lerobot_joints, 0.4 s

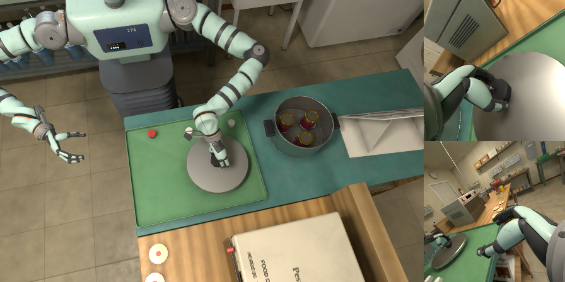R joints 24 86 -31 125 79 -2 81, 462 -196 185, 12 96 -27, 99 -12 -1, 66, tips 13 0 104, 18 78 106, 3 79 105. L joints 72 64 -70 105 74 -93 117, 559 259 68, 0 0 -100, -90 -43 0, 46, tips 13 -10 105, 17 -69 105, 3 -68 105. Torso joints 251. Base. Camera 896 135 1085, -38 11 -92, 20 98 3
{"right_j1.pos": 23.6, "right_j2.pos": 86.2, "right_j3.pos": -31.3, "right_j4.pos": 125.5, "right_j5.pos": 79.1, "right_j6.pos": -2.4, "right_j7.pos": 81.1, "right_grip.pos": 82, "right_thumb_x.pos": 13.0, "right_thumb_y.pos": -0.2, "right_thumb_z.pos": 104.3, "right_index_x.pos": 17.5, "right_index_y.pos": 78.2, "right_index_z.pos": 105.5, "right_middle_x.pos": 3.2, "right_middle_y.pos": 79.1, "right_middle_z.pos": 105.0, "left_j1.pos": 71.8, "left_j2.pos": 64.2, "left_j3.pos": -70.0, "left_j4.pos": 105.2, "left_j5.pos": 74.2, "left_j6.pos": -93.3, "left_j7.pos": 116.8, "left_grip.pos": 57, "left_thumb_x.pos": 12.8, "left_thumb_y.pos": -10.1, "left_thumb_z.pos": 104.5, "left_index_x.pos": 17.4, "left_index_y.pos": -69.2, "left_index_z.pos": 105.3, "left_middle_x.pos": 2.9, "left_middle_y.pos": -68.4, "left_middle_z.pos": 105.4, "t1.pos": 251.0, "forward.pos": 0.0, "left.pos": 0.0, "turn_left.pos": 0.0}

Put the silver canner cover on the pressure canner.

{"right_j1.pos": 23.4, "right_j2.pos": 86.2, "right_j3.pos": -31.2, "right_j4.pos": 125.5, "right_j5.pos": 79.0, "right_j6.pos": -2.4, "right_j7.pos": 81.1, "right_grip.pos": 82, "right_thumb_x.pos": 12.8, "right_thumb_y.pos": -0.7, "right_thumb_z.pos": 104.2, "right_index_x.pos": 17.4, "right_index_y.pos": 78.8, "right_index_z.pos": 105.5, "right_middle_x.pos": 3.1, "right_middle_y.pos": 79.4, "right_middle_z.pos": 105.0, "left_j1.pos": 79.2, "left_j2.pos": 72.0, "left_j3.pos": -67.5, "left_j4.pos": 107.4, "left_j5.pos": 88.8, "left_j6.pos": -103.8, "left_j7.pos": 122.2, "left_grip.pos": 39, "left_thumb_x.pos": 15.6, "left_thumb_y.pos": -43.6, "left_thumb_z.pos": 95.0, "left_index_x.pos": 16.8, "left_index_y.pos": -46.3, "left_index_z.pos": 100.4, "left_middle_x.pos": 3.6, "left_middle_y.pos": -54.8, "left_middle_z.pos": 102.3, "t1.pos": 251.3, "forward.pos": 0.0, "left.pos": -0.2, "turn_left.pos": 0.0}
